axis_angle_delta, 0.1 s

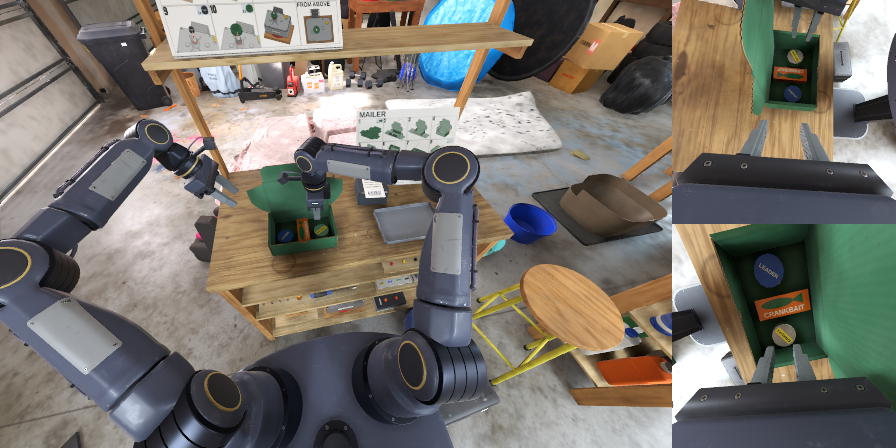R 537 -51 1007, 4 0 -100, 99 -14 4, 26. L 569 188 1094, -1 -48 -88, -100 1 0, 46. Base. Head -12 52. Camera 48 -15 1561, 61 -12 -79, -20 -98 0

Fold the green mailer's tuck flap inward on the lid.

right position: -0.2 1.4 4.7; rotation: -0.10 -0.96 0.25 4.6; gripper: 0.0
left position: 1.3 -1.1 0.5; rotation: -1.00 -0.01 -0.01 3.1
